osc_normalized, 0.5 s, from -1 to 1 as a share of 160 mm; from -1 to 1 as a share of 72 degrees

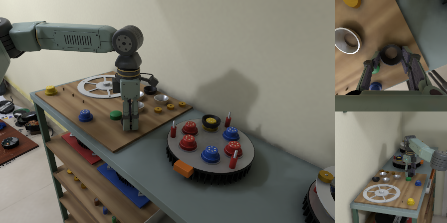R 628 10 31, 0 0 -100, -59 -81 0, 53. Base. Camera 208 -468 433, 68 53 -50, 64 -76 7

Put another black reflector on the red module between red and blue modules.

[0.000, -0.007, 0.128, 0.000, 0.000, 0.000, 0.20, 0.000, 0.000, 0.000]
